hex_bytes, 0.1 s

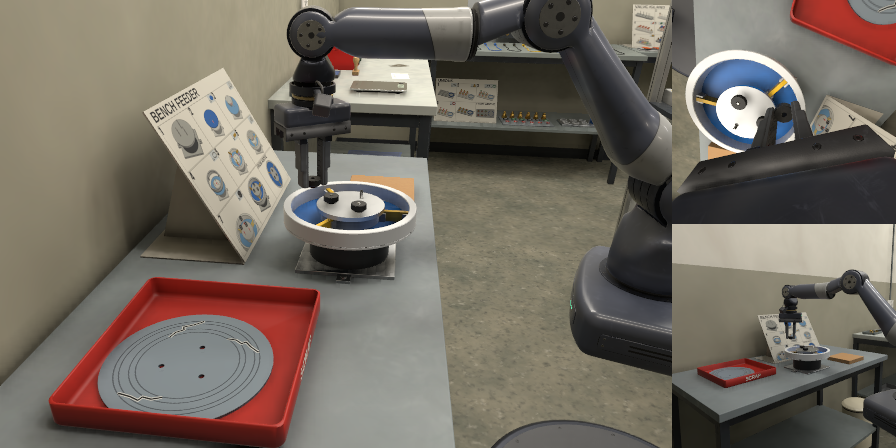R -33 312 840, 0 100 -1, -88 0 -48, 23. Camera 479, 1 42 91, 100 -1 0

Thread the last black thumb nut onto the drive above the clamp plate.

7C66B27F1800802689FFF
